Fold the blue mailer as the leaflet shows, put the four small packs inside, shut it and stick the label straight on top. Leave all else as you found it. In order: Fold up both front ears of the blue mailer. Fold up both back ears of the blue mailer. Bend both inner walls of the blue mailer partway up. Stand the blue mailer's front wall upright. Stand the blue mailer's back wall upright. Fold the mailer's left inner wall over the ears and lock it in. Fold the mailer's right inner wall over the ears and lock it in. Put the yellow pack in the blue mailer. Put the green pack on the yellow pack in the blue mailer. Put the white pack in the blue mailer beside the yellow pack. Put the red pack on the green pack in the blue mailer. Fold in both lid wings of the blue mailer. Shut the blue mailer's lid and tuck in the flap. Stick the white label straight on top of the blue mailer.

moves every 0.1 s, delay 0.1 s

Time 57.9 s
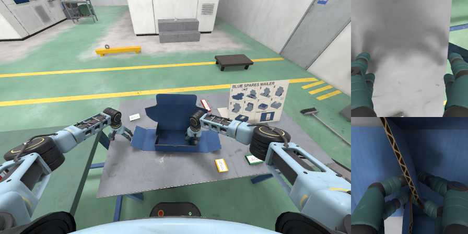C549 R527672346499600499400499503000t518503626i519516628m481506625r481493625e573585294 L409670350486599501401486504112t519566631i519434631m481434631r481566631e400584283 E500550

L513502502499500493500
L526503502499500487500
L537506502499500486500
L540508501499500489500
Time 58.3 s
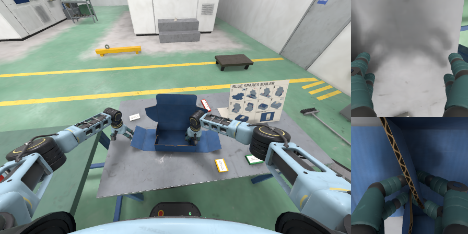C549 R527672346499600499400499503000t518503626i519516628m481506625r481493625e573585294 L414670351494600500400494504112t519566631i519434631m481434631r481566631e400584283 E500550

L537508500
L531506500500500496500
L521504500
L513501501
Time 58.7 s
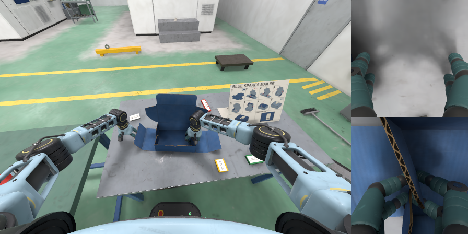C549 R527672346499600499400499503000t518503626i519516628m481506625r481493625e573585294 L425672350501600500400501504112t519566631i519434631m481434631r481566631e403587284 E500550

L507498501500500496500
L505494501499500492500
L505490501499500487500
L508487501499500484500m500499500
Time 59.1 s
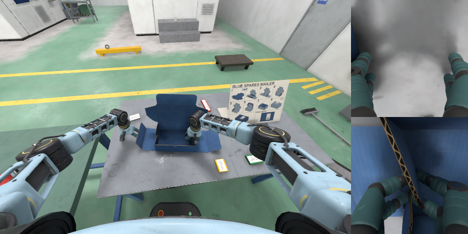C549 R527672346499600499400499503000t518503626i519516628m481506625r481493625e573585294 L428671350507600500400507504112t519566631i519435632m481435631r481566631e403587284 E500550

L512485501499500481500
L514485501499500481500i500497499
L512489501500500485500m500496499
Li500496498
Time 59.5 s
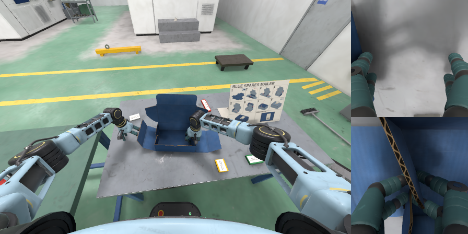C549 R527672346499600499400499503000t518503626i519516628m481506625r481493625e573585294 L432666350526597498403526503112t519566631i519436632m481436632r481566631e401587282 E500550

Li500496498m500496499
Li500496498
hold
Lm500497498
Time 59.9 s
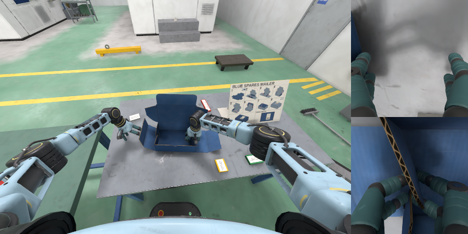C549 R527672346499600499400499503000t518503626i519516628m481506625r481493625e573585294 L433665350531595499405531503112t519566631i519434631m481434632r481566631e400587281 E500550

L502500501500500499500t500494500i500505500m500505499r500493500
L509494501499500494500t500488500i500512500m500512499r500487500
L517489501499500488500t500489500i500512500e498498500
L525485501499500484500t500489500i500511500m500510500r500488500
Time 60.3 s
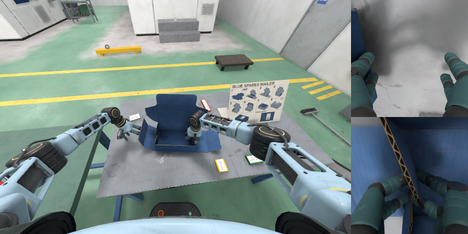C549 R527672346499600499400499503000t518503626i519516628m481506625r481493625e573585294 L434664350534594499406534503099t519558632i519442632m481442632r481558631e400587281 E500550

L530484501499500482500t500489500i500511500m500511500r500488500
L533485500499500482500t500489497i500511495m500511495r500488495
L535486500499500483500t500490491i500510489m500510490r500488489
L539486500500500484500t500486484i500516482m500515483r500483483
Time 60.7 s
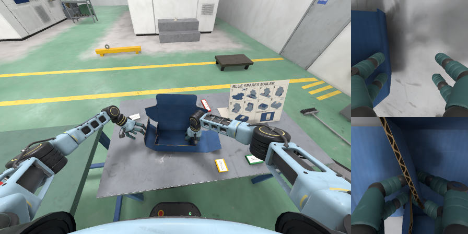C549 R527672346499600499400499503000t518503626i519516628m481506625r481493625e573585294 L444659349551586498414551503070t519544630i519457630m481457630r481544629e400587281 E500550

L543487500500500486500t500489492i500508497m500508497r500491497
L545491500500500487500t499488497i500517496m500517495r500482496
L545497500499500489500t499482492i500526487m500526486r500473486
L541503499499500492500t500478487i500533477m500532477r500466476
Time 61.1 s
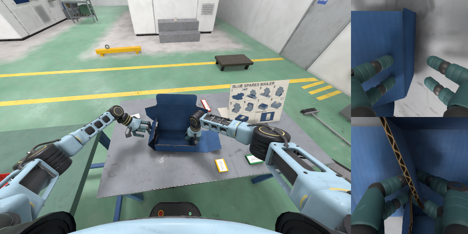C549 R527672346499600499400499503000t518503626i519516628m481506625r481493625e573585294 L457655349563578498423563503039t519529620i519473620m481474620r481527621e402590281 E500550

L537507499499500494500t500484489i500523482m500523482r500476481
L532509498498500498500t500512500i500480502m500480502r500518503
L526509498498500501500t500520504i500473509m500476507
L520511498497500507500t500516504m500477507
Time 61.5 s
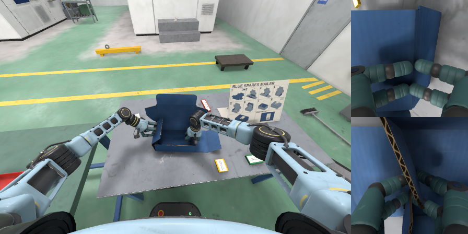C549 R527672346499600499400499503000t518503626i519516628m481506625r481493625e573585294 L469656348568574497426568502014t519519611i519489608m481488608r481512609e407593282 E500550

L515512498497501513500t500505501m500484504r500511502
L510515499498501520500m500488503
L505518499498501524500e513489516
L503520499498501527500m500492502
